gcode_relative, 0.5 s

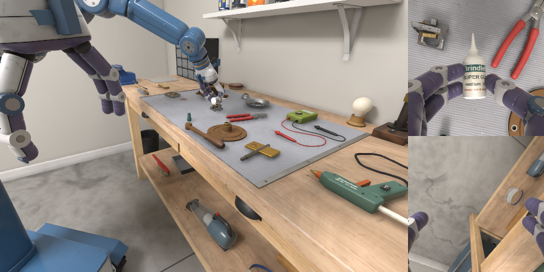R 664 -199 206, 1 8 -100, 15 98 8, 108, tips 0 -63 146, 12 62 147, -12 62 147. L 742 400 84, 29 38 -88, 81 -58 2, 20, tips 0 17 145, 12 -19 146, -12 -20 146. Camera 878 -405 305, -20 88 -43, 97 23 0

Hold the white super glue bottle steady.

T1 G91 G1 X10.4 Y100.6 Z-13.4 A15.7 B12.4 C-37.8 S76.4
T1 M100 (thumb) 0.0 10.9 0.7
T1 M100 (index) 0.0 -20.1 0.5
T1 M100 (middle) 0.0 -20.1 0.5
T2 G91 G1 X17.7 Y-57.8 Z23.8 A-6.5 B-5.6 C-23.6 S5.3
